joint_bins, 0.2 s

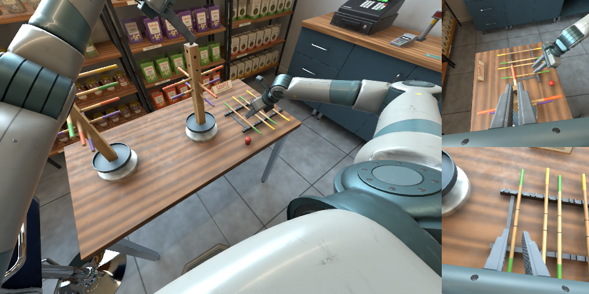R joints 57 75 -72 104 -117 51 30, 629 -497 846, 50 6 -87, 12 -99 0, 26. L joints 92 -13 -47 45 -100 86 -30, 717 -256 1211, 6 -64 -77, -100 -10 0, 9. Torso joints 703. Base. Camera 121 -40 1422, 54 -30 -79, -49 -87 0

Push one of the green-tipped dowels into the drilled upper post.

121 121 126 119 123 120 128 52 128 128 128 128 128 128 128 0 128 128 128 128
